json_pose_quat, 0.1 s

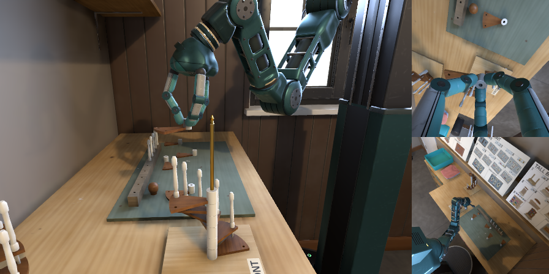R 496 289 232, 15 17 -97, -98 15 -12, 12, tips 0 -14 152, 13 8 152, -12 7 152. Base. Camera 473 779 337, -3 -96 -28, -100 3 -1
{"arm": {"position": [0.496, 0.289, 0.232], "rotation": [0.111, -0.650, 0.752, 0.014], "gripper": 0.012, "thumb": [0.000, -0.014, 0.152], "index": [0.013, 0.008, 0.152], "middle": [-0.012, 0.007, 0.152]}, "base": [0.000, 0.000, 0.000]}

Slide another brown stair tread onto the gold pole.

{"arm": {"position": [0.483, 0.354, 0.263], "rotation": [0.099, -0.680, 0.726, 0.020], "gripper": 0.000, "thumb": [0.000, -0.004, 0.148], "index": [-0.001, 0.000, 0.143], "middle": [0.001, 0.000, 0.145]}}
